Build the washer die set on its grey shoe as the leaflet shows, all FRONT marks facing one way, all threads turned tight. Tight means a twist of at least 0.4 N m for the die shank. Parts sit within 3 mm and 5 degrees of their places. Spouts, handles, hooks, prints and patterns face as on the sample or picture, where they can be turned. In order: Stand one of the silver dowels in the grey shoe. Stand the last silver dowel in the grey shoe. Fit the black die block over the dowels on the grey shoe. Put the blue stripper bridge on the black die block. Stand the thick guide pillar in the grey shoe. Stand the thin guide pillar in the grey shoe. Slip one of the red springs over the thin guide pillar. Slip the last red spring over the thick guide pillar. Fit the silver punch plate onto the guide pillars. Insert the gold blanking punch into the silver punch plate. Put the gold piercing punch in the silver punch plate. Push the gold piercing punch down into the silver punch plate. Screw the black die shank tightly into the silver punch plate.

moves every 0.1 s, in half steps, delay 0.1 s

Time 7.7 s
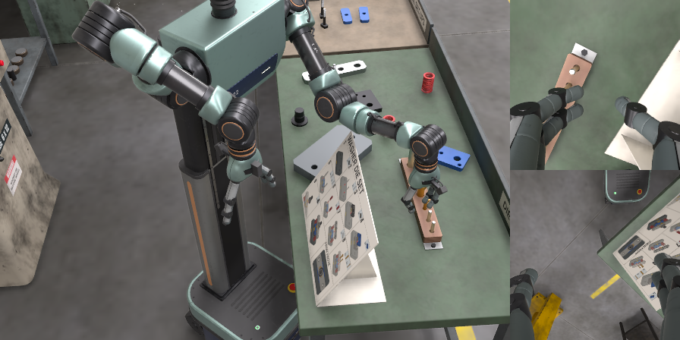C545 R481751480500600500564500576126t500425646i512574647m488574647e416654508 L598822532504600498408503461033t500530646i512480647m488480647e542773592

L518508524500518498500t500491497i500508497m500508497
L518510526500518498500t500496500i500501500m500501500
L518510524500518498500t500491497i500506498m500506498
L520512524500518496500t500485495i500510497m500510497
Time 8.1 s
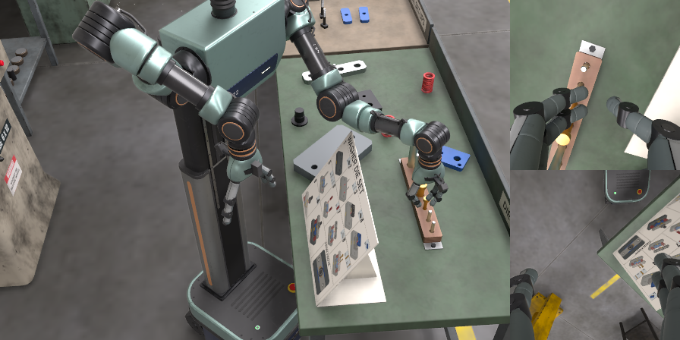C545 R481751480500600500564500576126t500425646i512574647m488574647e416654508 L602824537505600498404505473018t500520644i512485645m488485645e544775595

L518514522500518496500t500500501i500498501m500498501
L516516523500518498500i500495502m500495502
L516518521500518498500
L514520517500516498500
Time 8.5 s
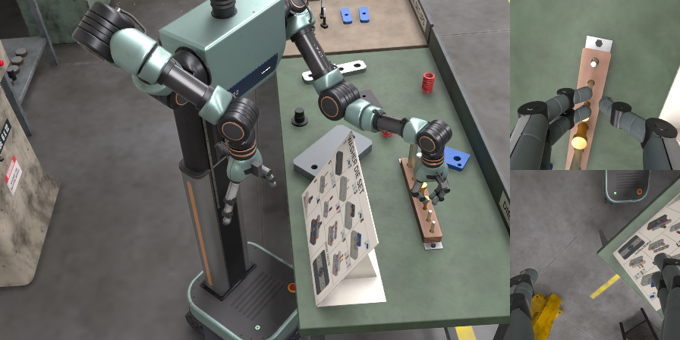C545 R481751480500600500564500576126t500425646i512574647m488574647e416654508 L606827541507600497401506486012t500515644i512487646m488487646e545777599

L507520513500512498500t500501500
L505520512500510498500i500499500m500499500
L505518510500510498500
L503516506500508498500
